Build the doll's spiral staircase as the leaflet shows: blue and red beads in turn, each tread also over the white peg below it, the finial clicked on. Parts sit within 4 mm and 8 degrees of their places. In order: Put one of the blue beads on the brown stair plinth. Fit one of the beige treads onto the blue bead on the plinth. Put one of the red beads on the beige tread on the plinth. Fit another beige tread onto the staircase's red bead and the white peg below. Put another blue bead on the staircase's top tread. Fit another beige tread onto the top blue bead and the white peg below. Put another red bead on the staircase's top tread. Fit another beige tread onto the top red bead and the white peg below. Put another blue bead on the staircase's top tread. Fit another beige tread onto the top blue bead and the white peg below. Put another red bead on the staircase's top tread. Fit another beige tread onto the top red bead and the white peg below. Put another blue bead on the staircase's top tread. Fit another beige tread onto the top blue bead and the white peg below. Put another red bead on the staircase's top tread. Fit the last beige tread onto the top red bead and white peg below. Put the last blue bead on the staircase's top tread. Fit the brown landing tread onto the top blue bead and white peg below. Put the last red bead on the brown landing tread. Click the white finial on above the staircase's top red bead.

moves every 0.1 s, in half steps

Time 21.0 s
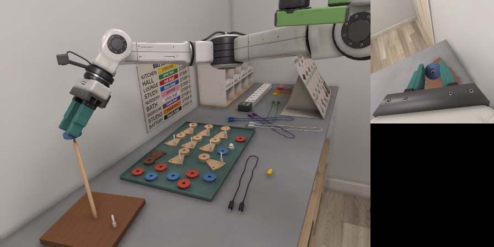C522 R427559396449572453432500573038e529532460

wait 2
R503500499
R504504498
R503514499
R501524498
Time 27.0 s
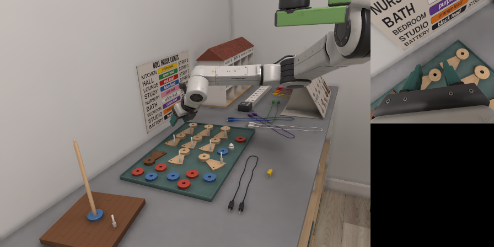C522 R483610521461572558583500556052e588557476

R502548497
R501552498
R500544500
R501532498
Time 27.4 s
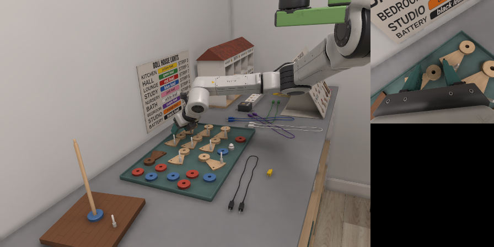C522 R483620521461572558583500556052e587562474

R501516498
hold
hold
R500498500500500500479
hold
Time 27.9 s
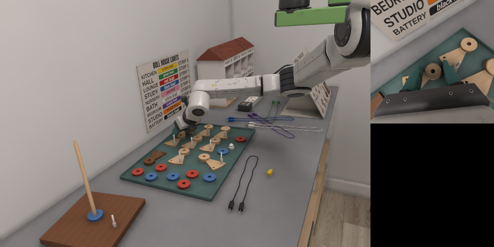C522 R483622521461572558583500556052e587563473

hold
hold
hold
hold
hold
R500500500500500500492
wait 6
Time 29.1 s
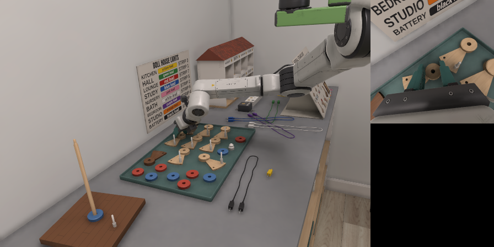C522 R483622521461572558583500556038e587563473

R500474500
R499444497e506470517
R493414484500492500500
R484400465498482499500
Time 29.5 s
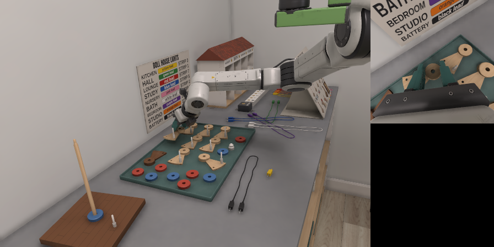C522 R483611519460572557582500558038e589557476

R470400438498468499500
R459408417500458500500
R453418402500452500500
R450426396500448500500
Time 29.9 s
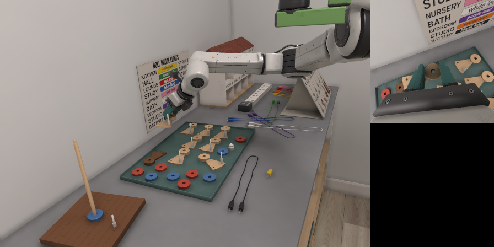C522 R475592503446572544562500578038e590548480

R447434389500446500500
R447436387499444502500
R446440384497444501500
R446444384499446502500
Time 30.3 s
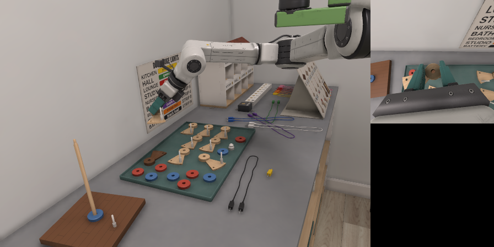C522 R464578479433572519527500596038e585540482

R445446381499446502500
R447450382500444500500
R447452382500444500500
R448456380499446502500
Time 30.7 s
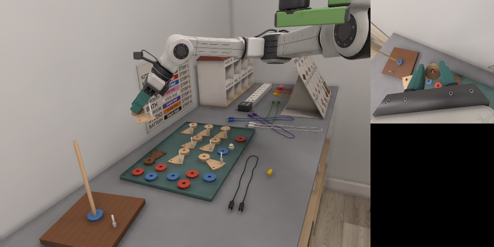C522 R453567454431572491486499599038e572535481

R448460380499448502500
R448462380500448500500
R448466380500450500500
R449472379500452500500
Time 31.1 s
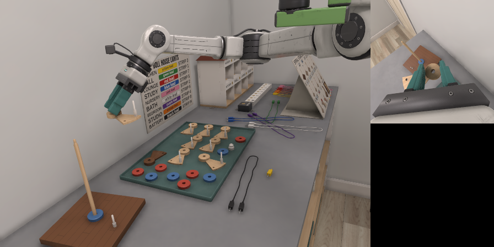C522 R443560431439572468454500589038e553533475

R450480381499456502500
R452486385499460502500
R458496403500470500500
R465504421500480500500
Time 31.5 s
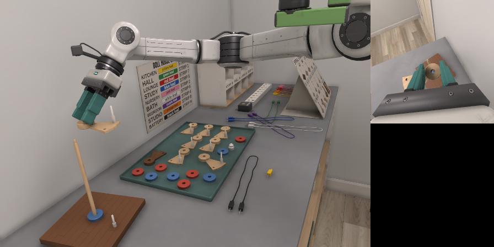C522 R431556404453572449427500568038e534532463

R478508447500490500500
R487508467
R494504487
R498502496499500502500
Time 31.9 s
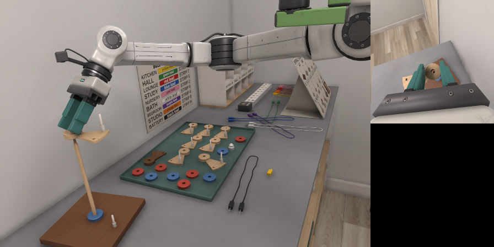C522 R428558396455572447424500565038e528532458

hold
hold
hold
R500512500
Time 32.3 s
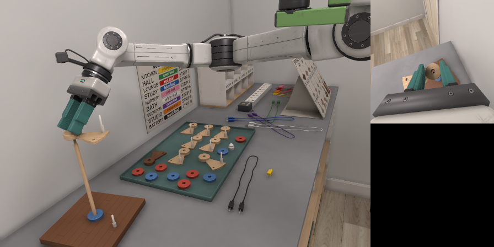C522 R427558395455572447424500565038e528533458

R500524500
R500532500
R502538501
R502558501
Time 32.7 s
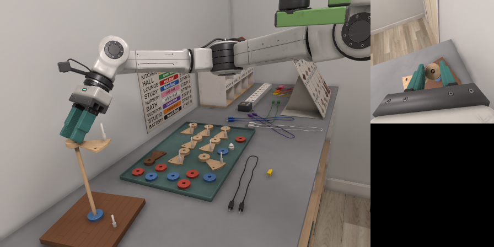C522 R427565395455572447424500564038e529537458

R500576500
R500590500
R500594500
R502598501
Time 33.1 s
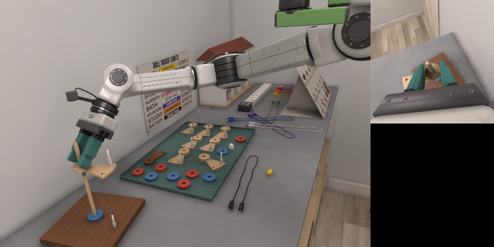C522 R427583396455572447424500564038e531547456

R500596500
R500592500
R501582498
R501562498
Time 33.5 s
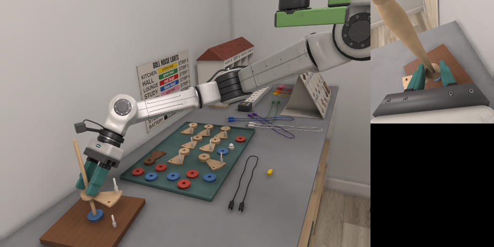C522 R427603396455572447424500565038e533557451

R500542500
R502520501
hold
hold
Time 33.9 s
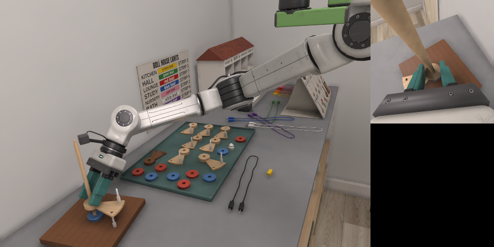C522 R427609395455572447424500565038e533560450

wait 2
R500500500
R500502500
R500506500
R500510500
R500510500
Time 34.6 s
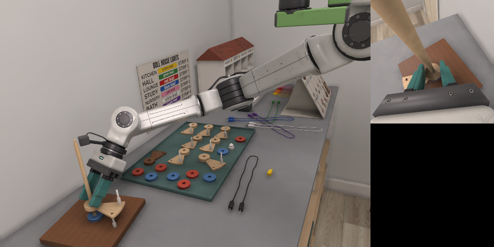C522 R427610396455572447424500565038e533561449

R500510500
R500510500
R500510500
R500508500
